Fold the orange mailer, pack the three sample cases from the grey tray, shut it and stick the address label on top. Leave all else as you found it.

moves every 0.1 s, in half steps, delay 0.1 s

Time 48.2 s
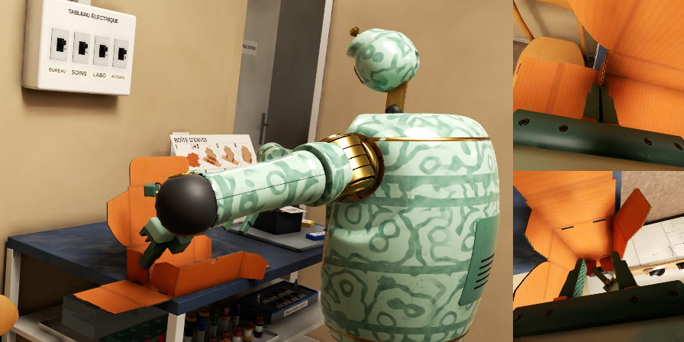C507 R495581597460571442582499443040e569548678 L451596553452582533557500582002e478543463

R466540599463502523500
R449540567463502521500
R441534531468502513500
R442526508473502504500
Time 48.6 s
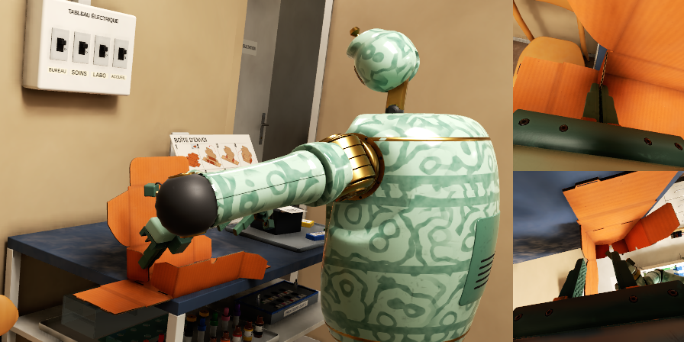C507 R489588617450545426583498444040e585562679 L451596553452582532557500582002e478543463

R463514499486502500500
R484506499494502499500
R497502499
hold
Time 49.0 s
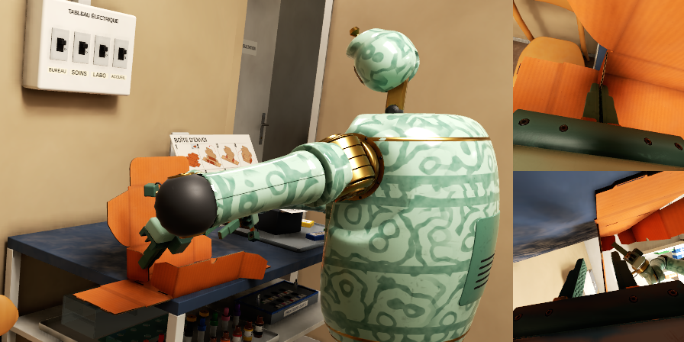C507 R482591618449534421582493444040e581568674 L451596553452582533557500582002e478543463

hold
hold
R497502499
R496502501
hold
